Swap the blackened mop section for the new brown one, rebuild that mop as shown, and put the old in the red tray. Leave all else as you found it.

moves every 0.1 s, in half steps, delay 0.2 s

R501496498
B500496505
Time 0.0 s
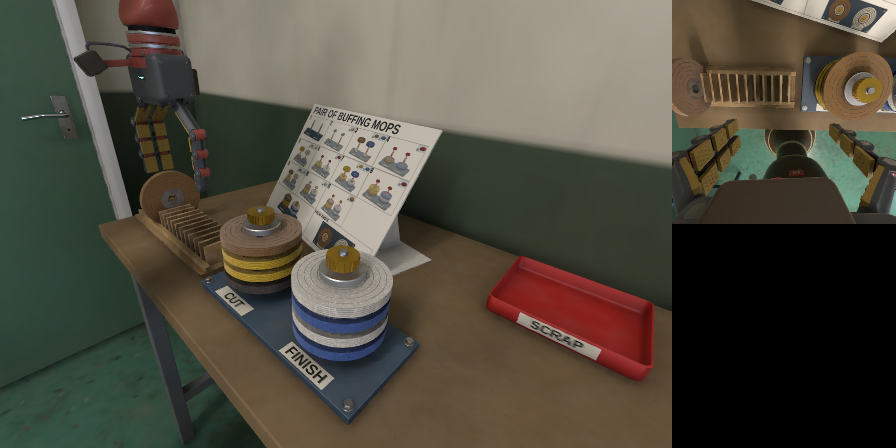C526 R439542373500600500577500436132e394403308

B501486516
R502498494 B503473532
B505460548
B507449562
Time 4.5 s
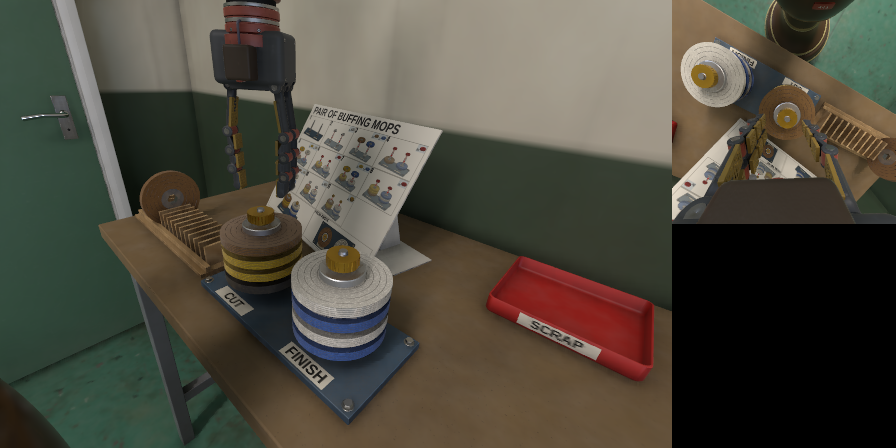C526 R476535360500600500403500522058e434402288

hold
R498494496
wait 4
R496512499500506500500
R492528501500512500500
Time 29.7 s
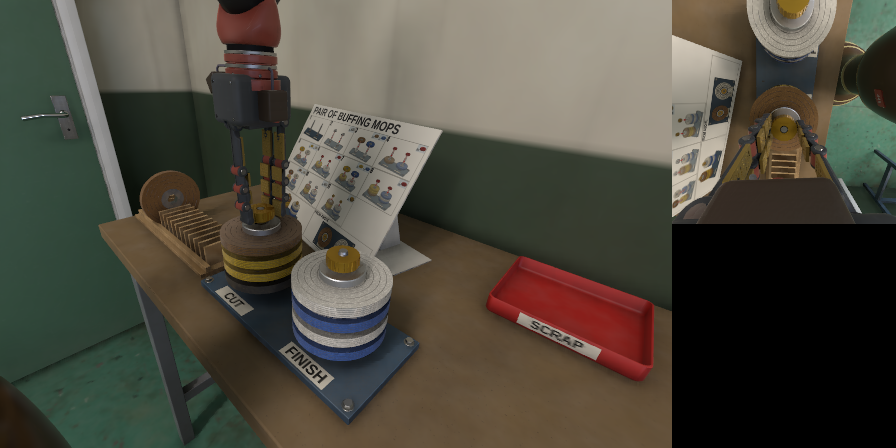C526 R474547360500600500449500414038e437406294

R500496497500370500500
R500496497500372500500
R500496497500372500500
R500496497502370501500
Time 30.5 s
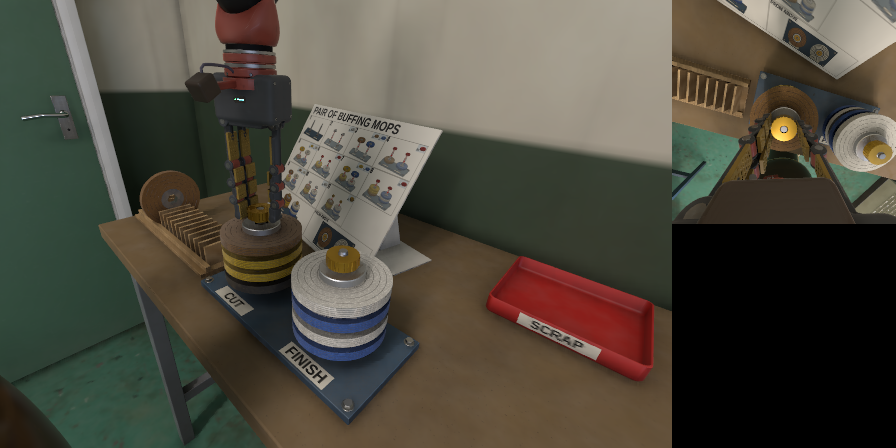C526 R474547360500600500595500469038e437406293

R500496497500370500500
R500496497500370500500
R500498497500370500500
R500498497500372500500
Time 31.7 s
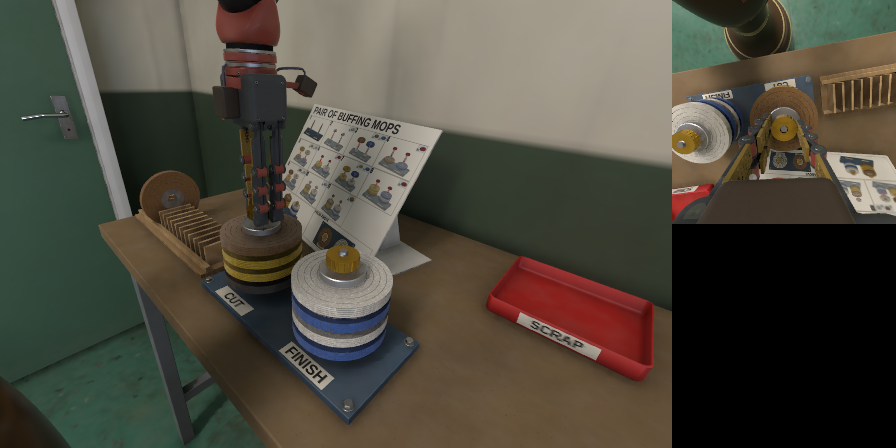C526 R474547360500600500432500573038e437406293

hold
hold
R500498497500500500515
R500498497500500500508
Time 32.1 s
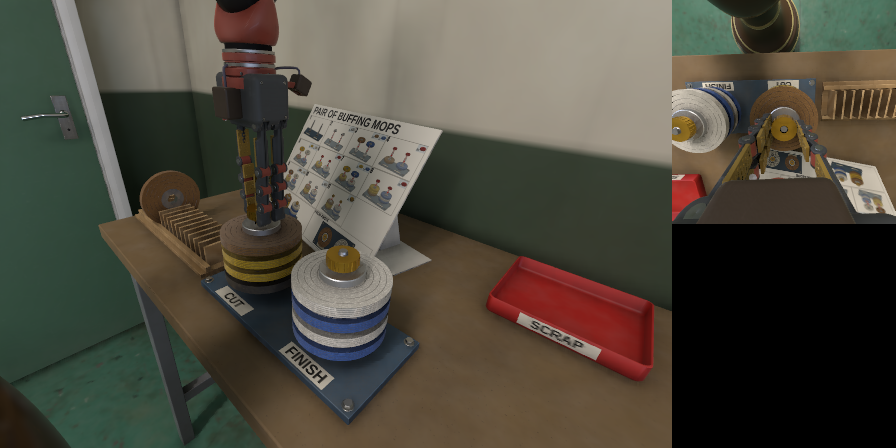C526 R474547360500600500426500568038e436406293

hold
hold
R501496498
hold
R501496498500508500500
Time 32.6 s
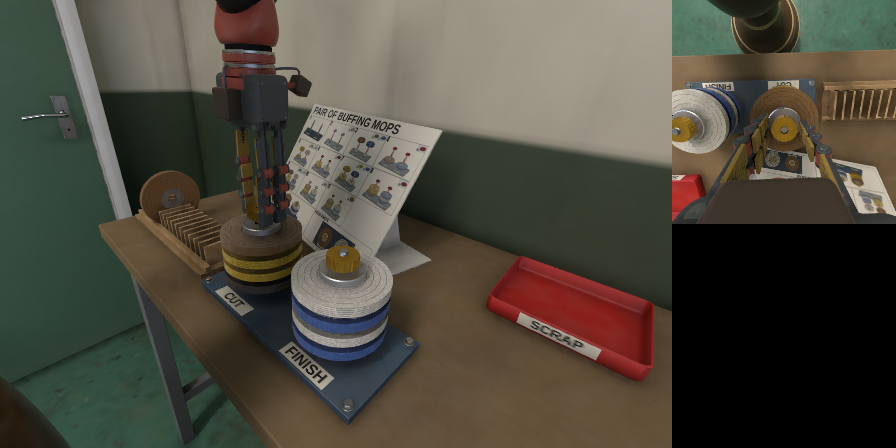C526 R474547360500600500426500568050e436406293

R498496499500550500500
R498496499500596500500
R498498499500624500500
R500498497500628500500
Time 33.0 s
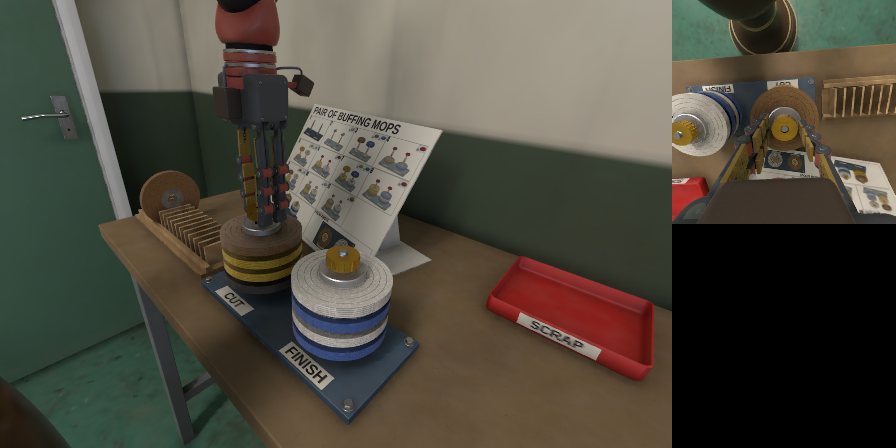C526 R474547360500600500435500576046e437406293

R500498497500630500500
R500496497500630500500
R501496498500630500500
R501498498500628500500
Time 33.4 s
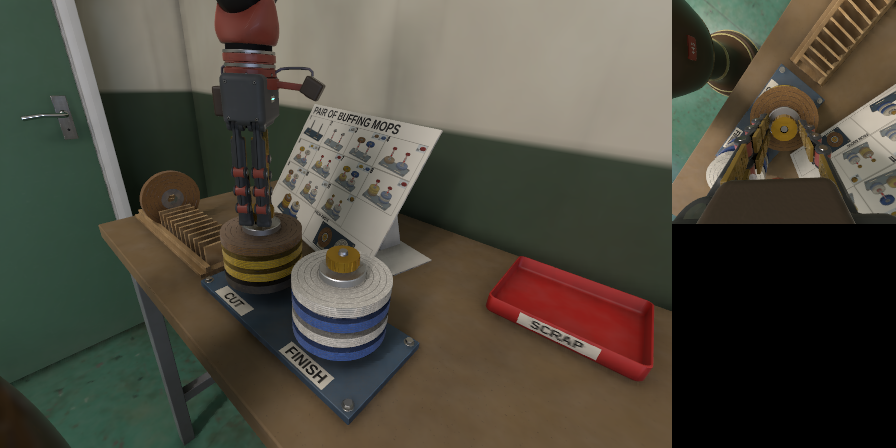C526 R474547360500600500516500599046e436406293

R500498497500628500500
R500498497500628500500
R498496499500630500500
R498496499500630500500
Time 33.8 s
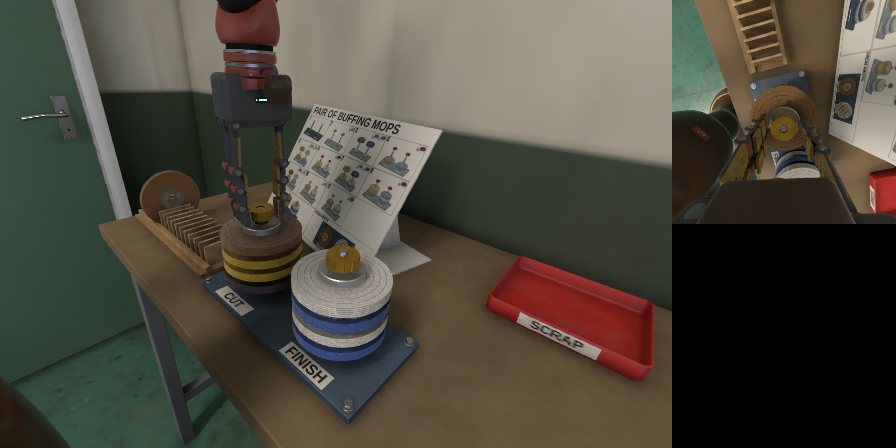C526 R474547360500600500587500549046e437406293

R500496497500630500500
R500498497502628501500
R500498497502628501500
R500498497500628500500
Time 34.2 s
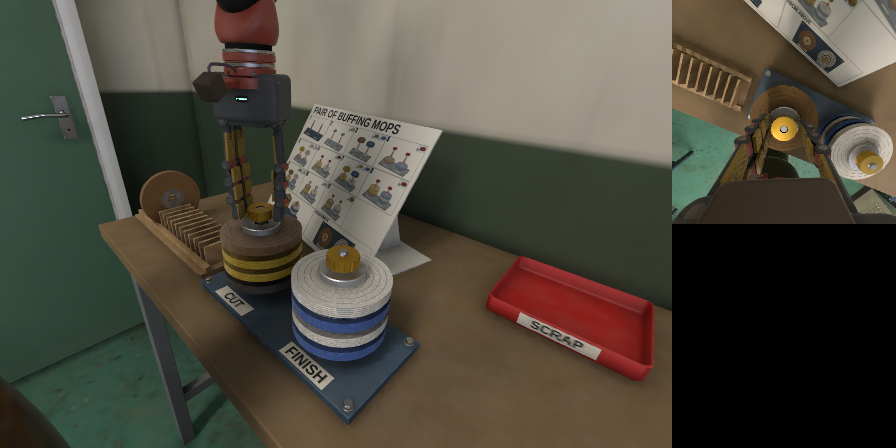C526 R474547360500600500592500462046e436406293

R501496498499630502500
R498496499499630502500
R500496497500630500500
R500498497500628500500
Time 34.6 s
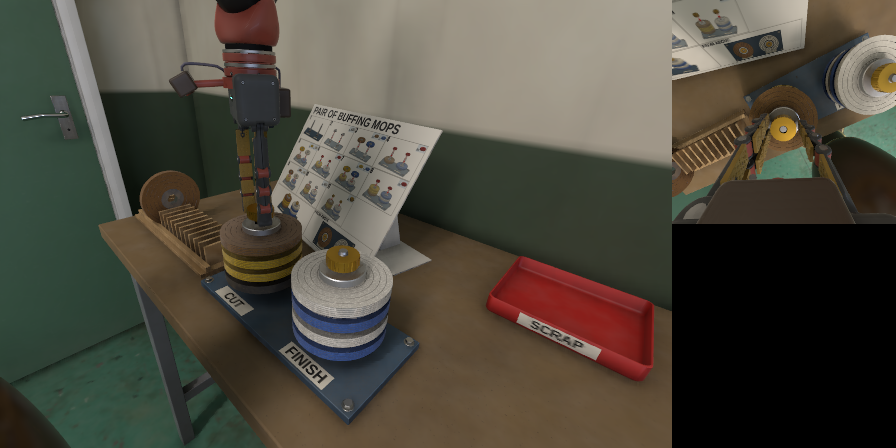C526 R474547360500600500528500404046e437406293

R500498497500628500500
R498498499500620500500
R498496499500580500500
hold
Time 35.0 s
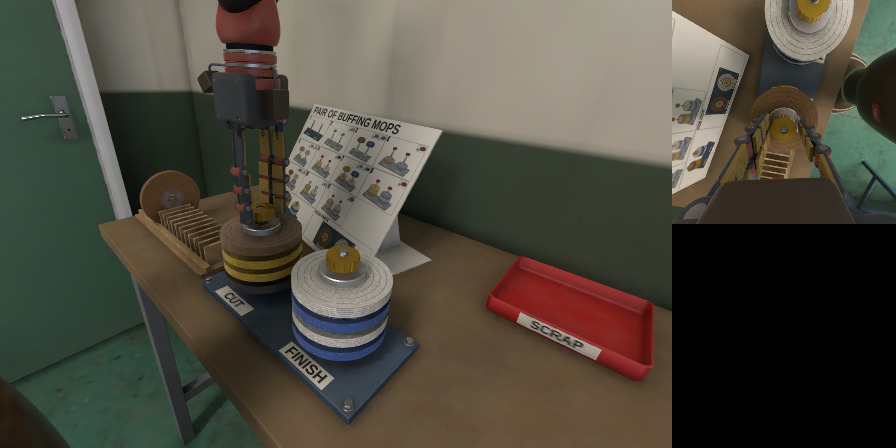C526 R474547360500600500442500418046e437406293

R500496497500506500500
hold
hold
hold
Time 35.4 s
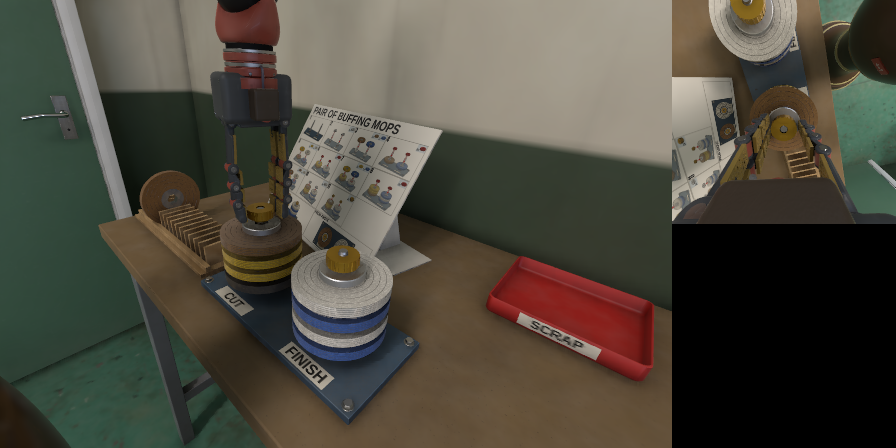C526 R474547360500600500417500444046e437406293

R500498497500500500484
hold
hold
hold
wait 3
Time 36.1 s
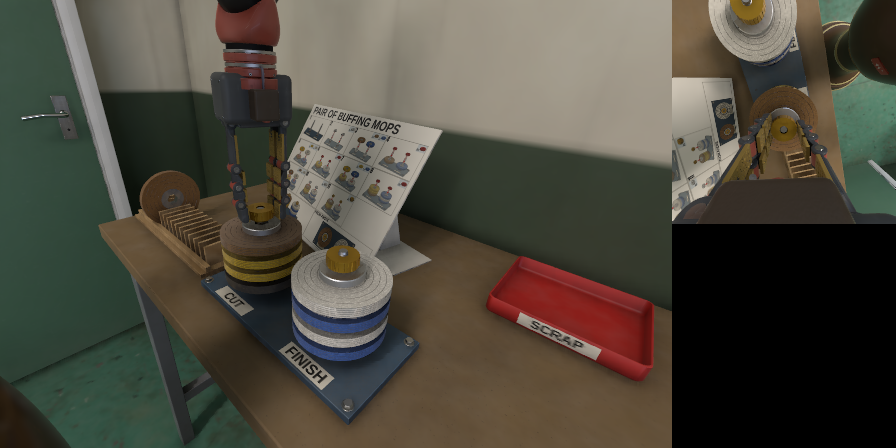C526 R474547360500600500417500444038e437406293

hold
R500496500500472500500
R500496500501424498500
R500496500503386500500
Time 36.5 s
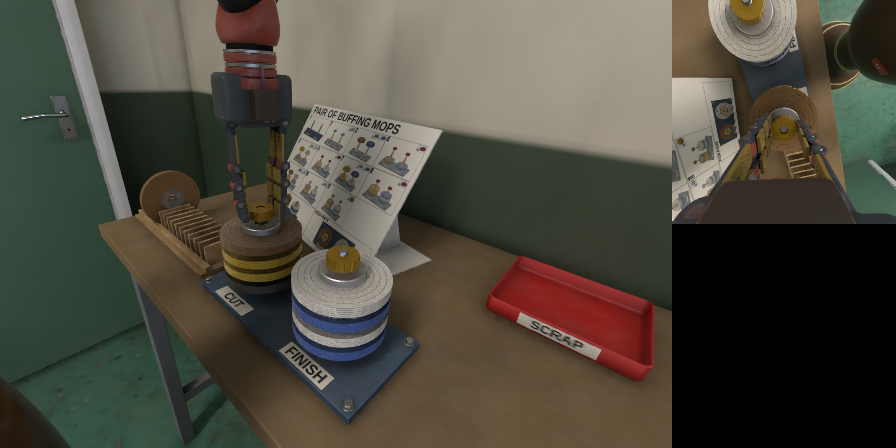C526 R474547360500600500417500444038e437406293

R500496500502372501490
R498496499503372500500
R498496499501372498500
R498496499501370498500
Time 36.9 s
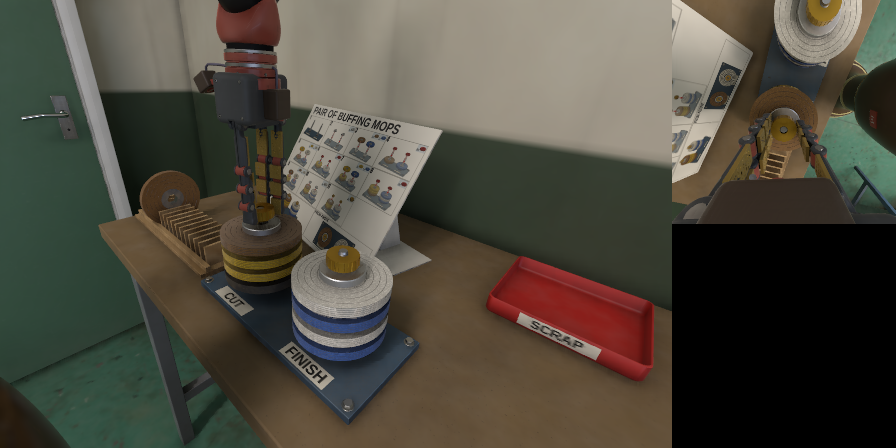C526 R474547360500600500469500405038e437406294

R498496499502370501500
R500496497502370501500
R498496496502372501500
R498496496502372501500
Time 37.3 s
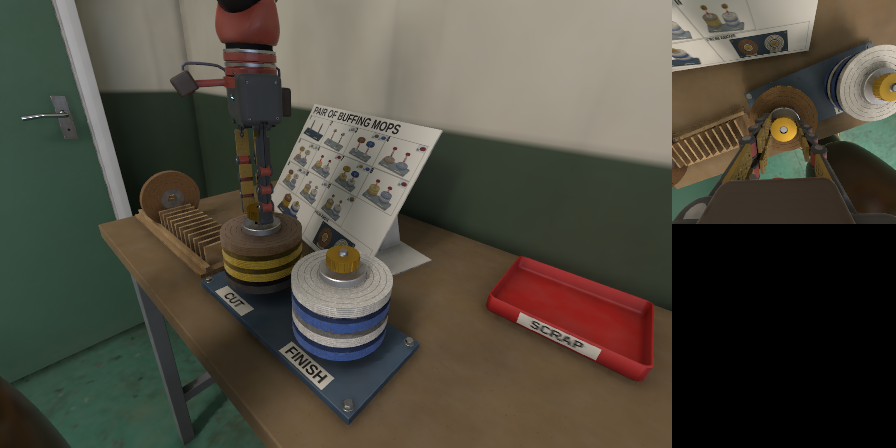C526 R474547360500600500555500417038e437406293

R498496496502372501500
R498496496502370501500
R498496496500370500500
R499496494500370500500
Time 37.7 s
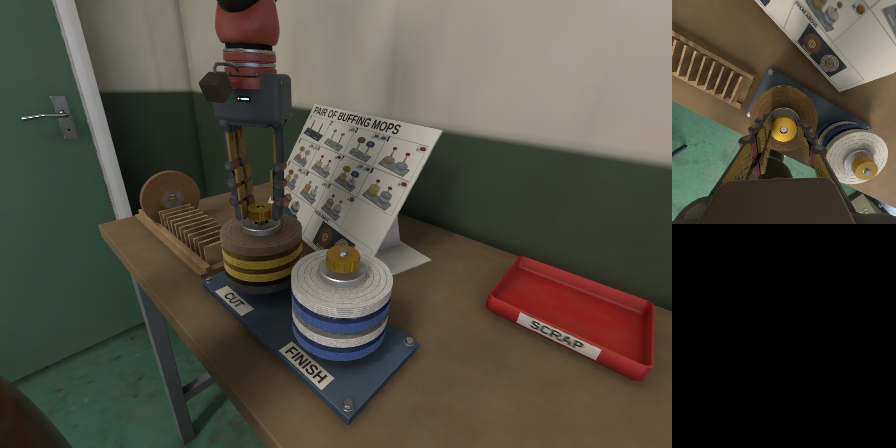C526 R474546361500600500600500491038e436406293

R501496496500372500500
R501496496500372500500
R501494496500370500500
R501494496500370500500
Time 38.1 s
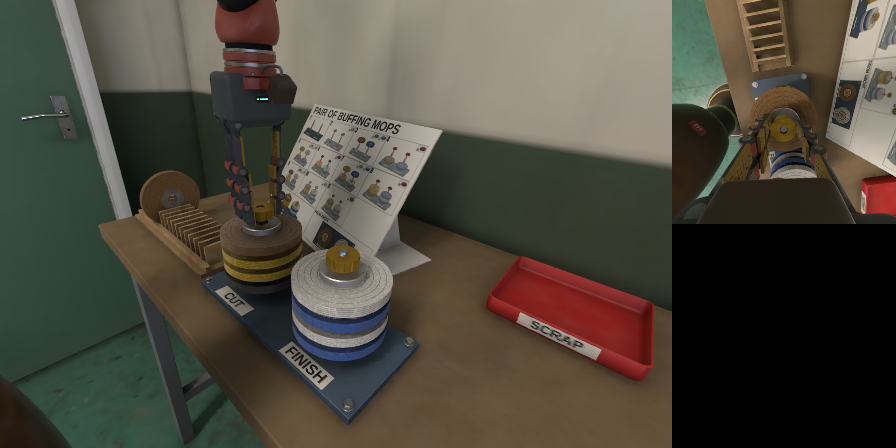C526 R474546361500600501569500572038e436406293

R501492496501370498500
R501492496501374498500
R503490497501378498500
R503490497501404498500
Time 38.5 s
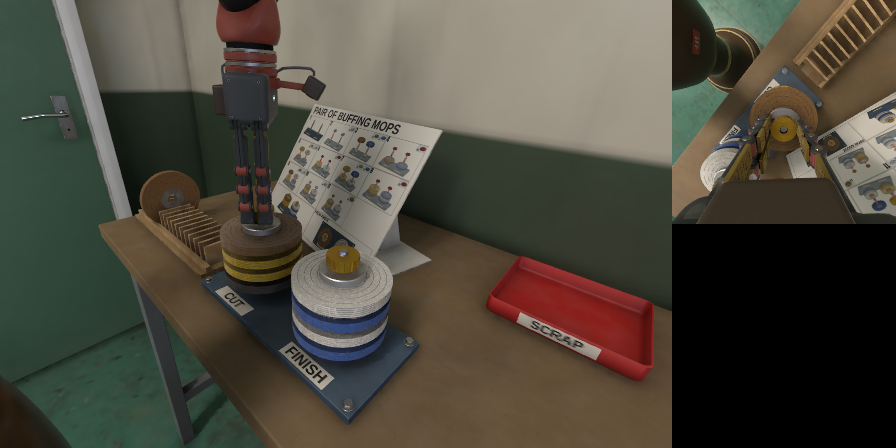C526 R474546361499600500486500599038e436406293

R501490498501444498500
R501494498500476500500
R501496498
hold
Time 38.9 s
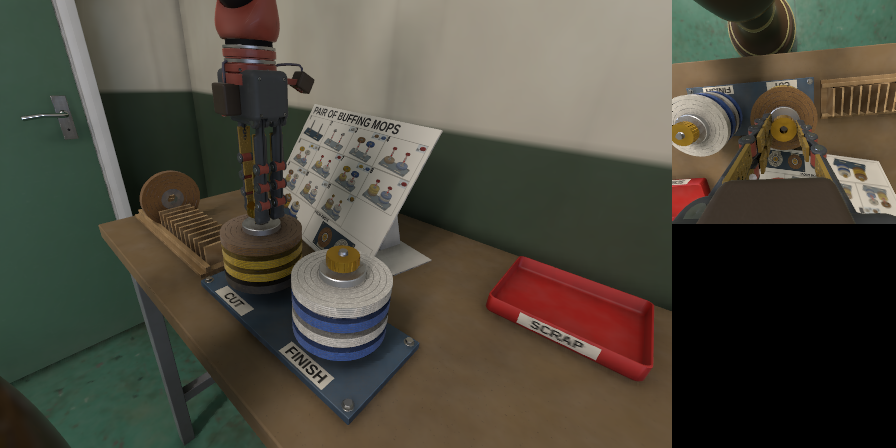C526 R474545360500600500429500570038e436405292

hold
hold
hold
R500480497501502498500
R501466498501508498500
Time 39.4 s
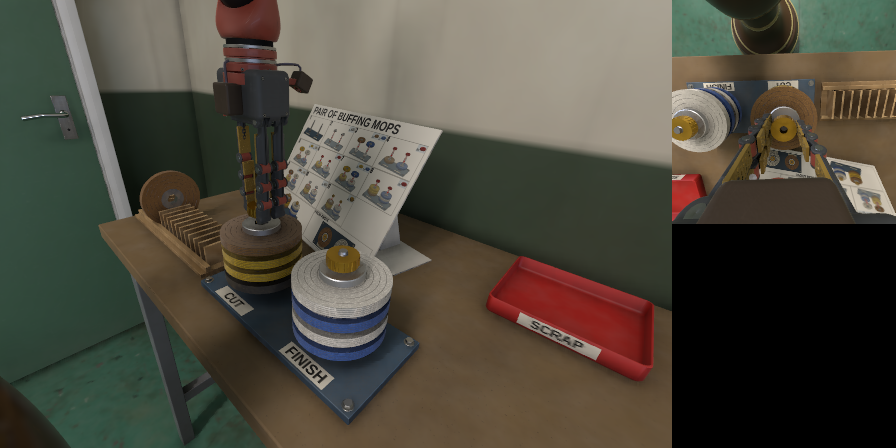C526 R474545360499600500426500568038e436405293

R503464505500538500500
R505476512499570502500
R506488524499594502500
R508494530500602500500
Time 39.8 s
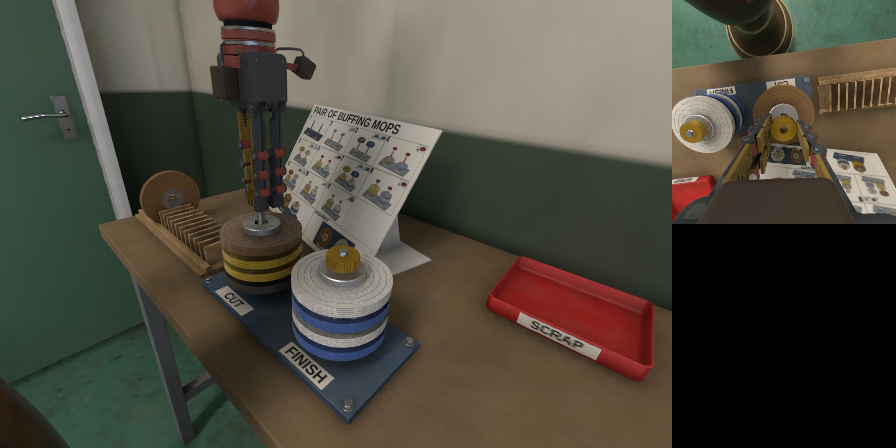C526 R474540361500600500439500579038e435404290

R509498533500604500500
R509500533500604500500
R510500535500604500500
R510502535500604500500
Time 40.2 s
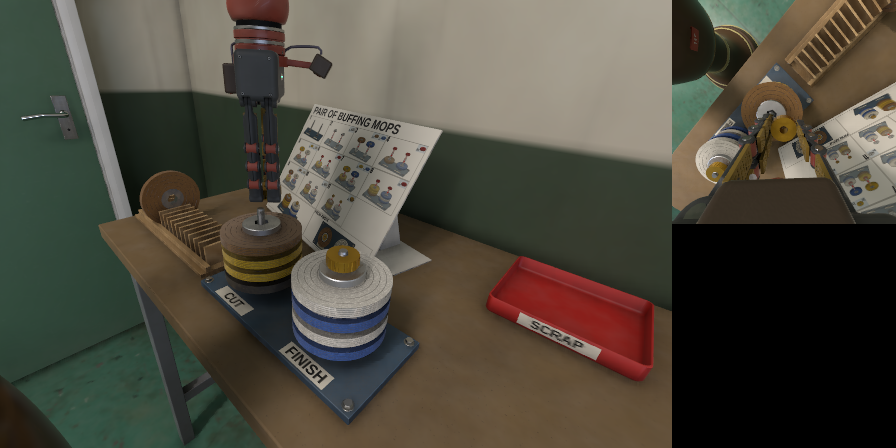C526 R476540367499600500504500600038e437405294

R509502536500606500500
R509504536501606498500
R511506537501606498500
R509512536500604500500
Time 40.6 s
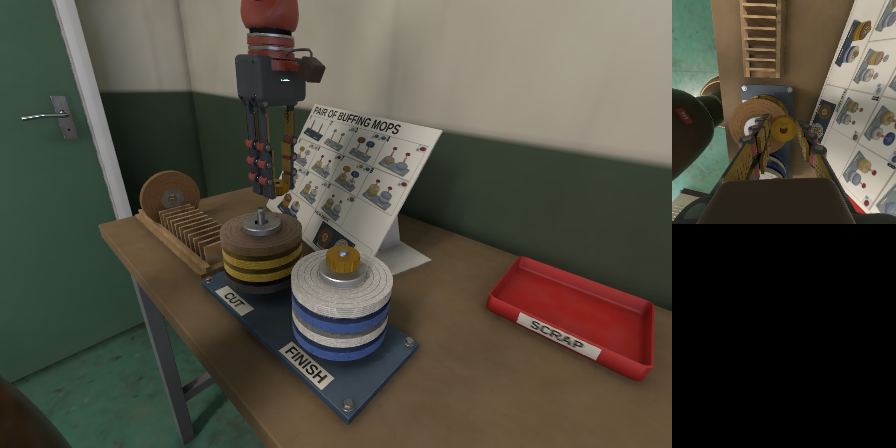C526 R478541375499600500570501571038e439408300

R511520537500604500500
R511530537500606500500
R511548537502606501500
R507566535503602500500
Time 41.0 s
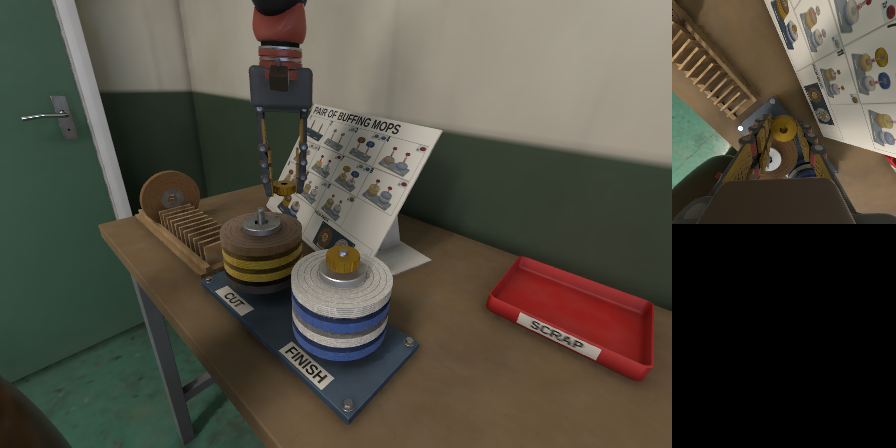C526 R481545383500600500600500507038e442412307

R507590526501586498500
R506602521501568498500
R504604514502544501500
R501590506503524500500
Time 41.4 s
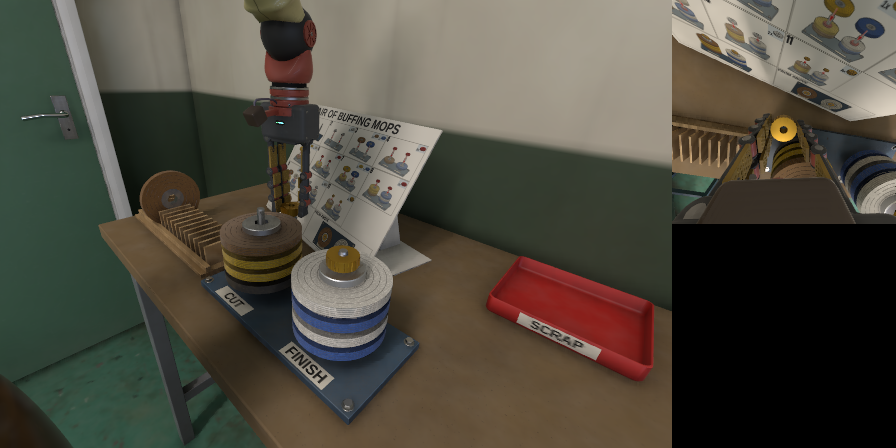C526 R483560390500600500583500445038e446420318

R500564500501510498500
R498540496
R498522496
R498516499
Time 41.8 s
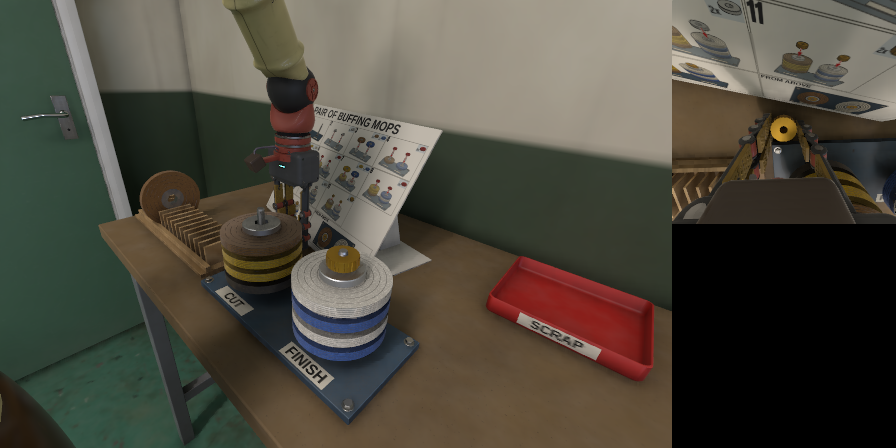C526 R483578392500600500573500432038e450431327

R500506500
hold
hold
R500500497500500500540
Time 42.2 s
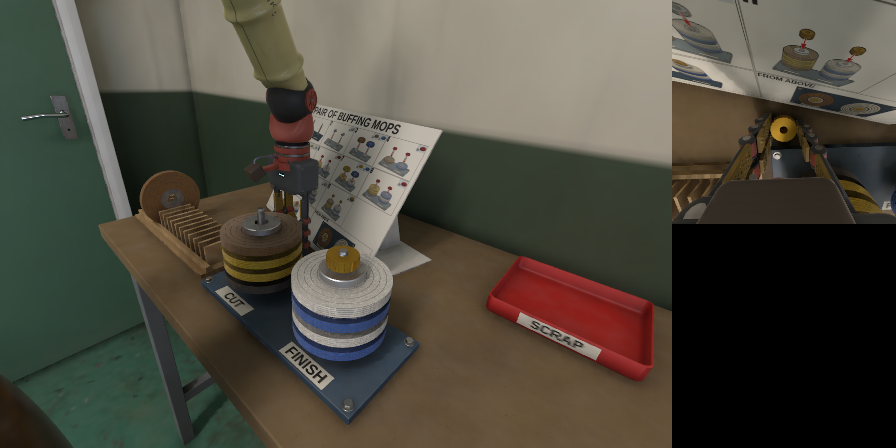C526 R483581392500600500573500432038e451433328

R500500497500500500540
R500500497502500501540
R500500497502500501540
R500500497500500500540
R500498497500500500540
R498496499500500500540
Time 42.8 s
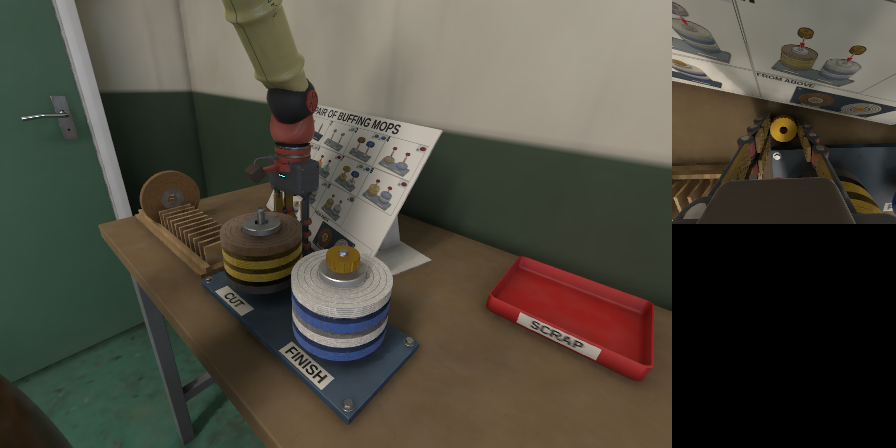C526 R483581392500600501573501432044e451433328

R500492497500500500540
R500476497500500500540
R500456497500500500540
R498426493500500500540
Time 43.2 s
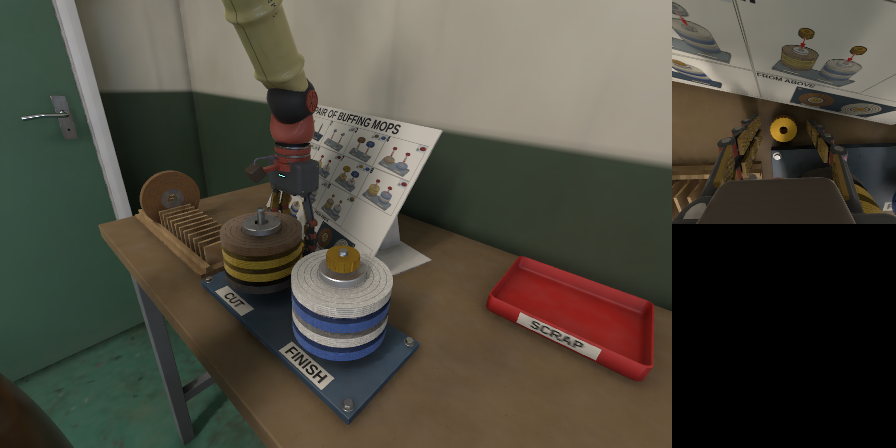C526 R483581392500600500573500432078e451433328

R494408485500500500540
R491400467500500500532
R487408447
R482422428
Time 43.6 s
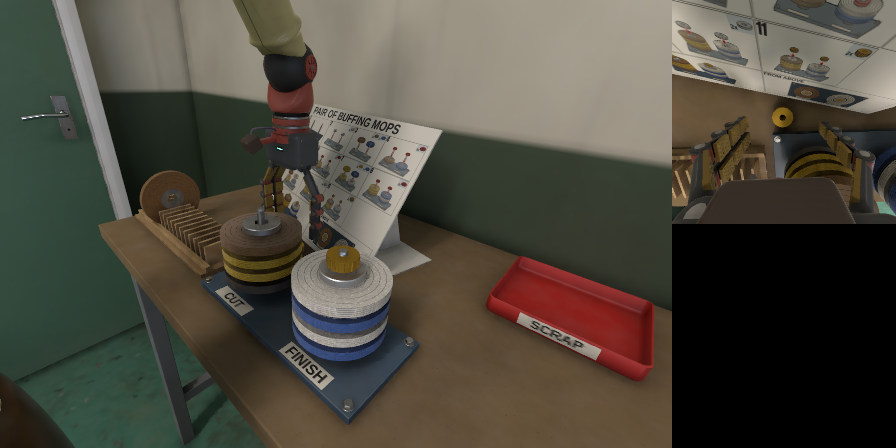C526 R482566390500600501573501432113e449426322

R476438413
R474452403
R474464403
R480490418
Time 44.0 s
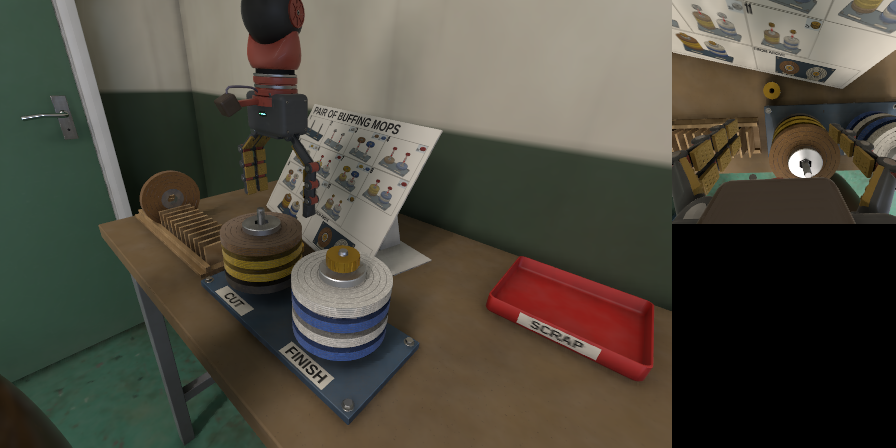C526 R478552375500600501573501432131e442413307

R485520440
R493548468
R497560487
R498566496
